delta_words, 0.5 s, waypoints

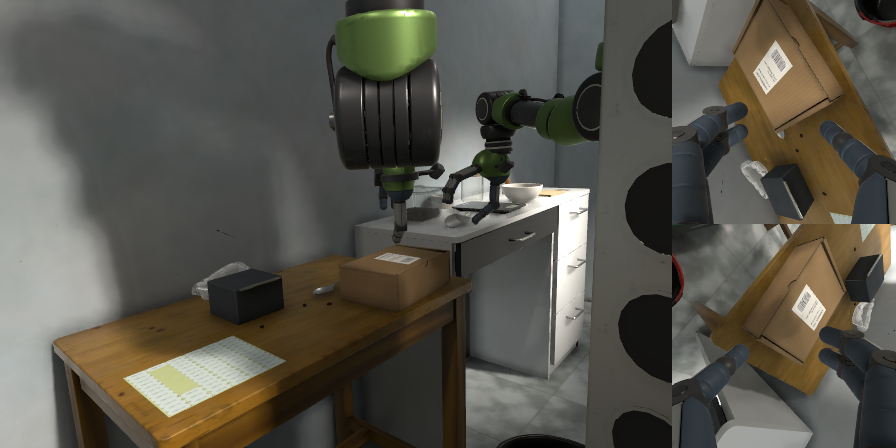R 284 165 1034, -61 79 -9, -78 -61 -11, 67, tips 0 -43 146, 12 41 147, -12 41 147. L 104 155 883, -2 78 63, 6 63 -77, 69, tips 0 44 146, 12 -42 147, -12 -42 147. Base. Camera 351, -1 18 98, 100 6 0

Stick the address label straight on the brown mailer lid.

R right 1 tipaway 0 open 3t500499500i500502500m500502500 L up 5 near 3 tipnear 1 cw 1 tipleft 1 open 1t500500500m500500500 B500500500
